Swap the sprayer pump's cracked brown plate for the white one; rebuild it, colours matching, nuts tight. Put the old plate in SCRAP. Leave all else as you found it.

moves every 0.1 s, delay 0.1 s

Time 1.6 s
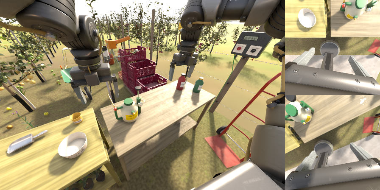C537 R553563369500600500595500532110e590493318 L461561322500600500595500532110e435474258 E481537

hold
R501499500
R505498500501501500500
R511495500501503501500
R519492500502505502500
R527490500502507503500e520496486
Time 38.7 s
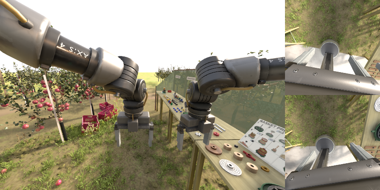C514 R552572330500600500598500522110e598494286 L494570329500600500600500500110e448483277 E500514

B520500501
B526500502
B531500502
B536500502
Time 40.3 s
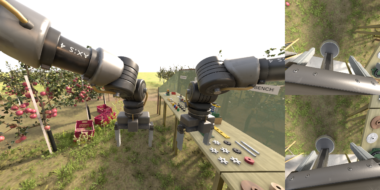C514 R552572330500600500598500522110e598494286 L494570329500600500600500500110e448483277 E500514

B575500501
B574500501
B574500501
B574500502
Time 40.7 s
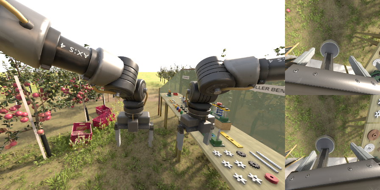C514 R552572330500600500598500522110e598494286 L494570329500600500600500500110e448483277 E500514

B572500502
B569501502
B568500501
B565500500
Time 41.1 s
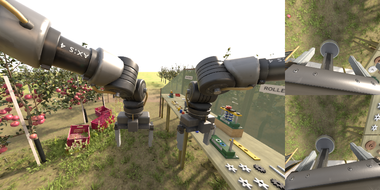C514 R552572330500600500598500522110e598494285 L494570329500600500600500500110e448483276 E500514

B561500500
B557500502
B554500501
B549500501
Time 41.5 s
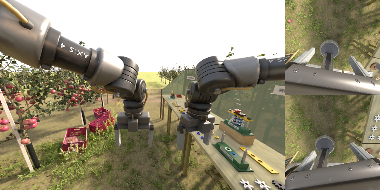C514 R552572330500600500598500522110e598494285 L494570329500600500600500500110e448483277 E500514

B543500501
B539500501
B534500501
B529500500
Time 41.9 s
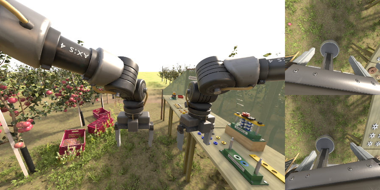C514 R552572330500600500598500522110e598494285 L494570329500600500600500500110e448483276 E500514

B523500500
B517500500
B511500500
hold
